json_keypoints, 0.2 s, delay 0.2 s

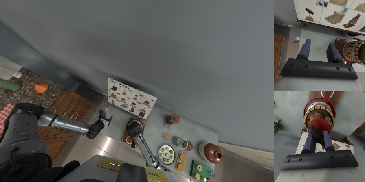R 197 26 268, 0 0 -100, -32 95 0, 27. L 242 259 241, 63 -13 -77, -21 -98 0, 50. Base. Head 11 69. Camera 215 11 1023, 36 7 -93, 19 -98 0
{"right": {"points": [197.2, 25.9, 387.7, 204.8, 3.5, 267.7, 189.8, 48.1, 267.6]}, "left": {"points": [166.6, 275.3, 333.1, 234.5, 225.0, 241.1, 249.2, 293.3, 241.1]}, "base": [0.0, 0.0, 0.000], "head": [0.195, 1.199]}

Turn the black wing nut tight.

{"right": {"points": [197.4, 25.9, 387.7, 199.9, 15.7, 267.7, 195.2, 35.8, 267.7]}, "left": {"points": [166.8, 275.2, 333.2, 234.8, 224.8, 241.2, 249.5, 293.2, 241.2]}, "base": [-0.1, -0.2, 0.000]}
